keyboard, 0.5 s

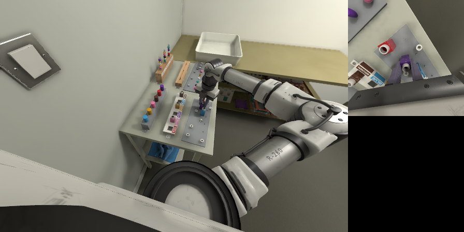R 170 494 469, 1 100 0, 75 0 -67, 24. Camera 543, 0 79 61, 100 0 0

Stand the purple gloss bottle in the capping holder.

> a37 r33 s13 q7 x6
